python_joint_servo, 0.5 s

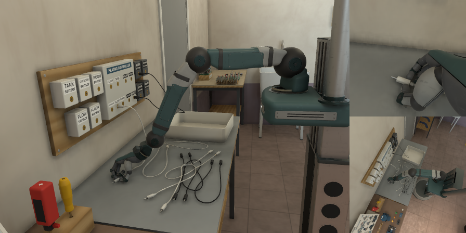R joints -16 79 76 -23 47, 713 227 -3, 18 51 -84, 94 -33 0, 5, tips 18 32 107, 18 61 108, 7 43 74. Torso joints 757. Base. Camera 173 1135 566, 28 -92 -28, -96 -28 -5
arm.servo_j([-0.284, 1.376, 1.326, -0.397, 0.821])
arm.gripper.move(0.005)
arm.move_thumb(0.018, 0.032, 0.107)
arm.move_index(0.018, 0.061, 0.108)
arm.move_middle(0.007, 0.043, 0.074)
torso.move(0.757)
base.move(0.000, 0.000, 0.000)

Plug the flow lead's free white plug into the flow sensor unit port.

arm.servo_j([-0.283, 1.377, 1.325, -0.397, 0.821])
arm.gripper.move(0.001)
arm.move_thumb(0.018, 0.034, 0.105)
arm.move_index(0.018, 0.054, 0.107)
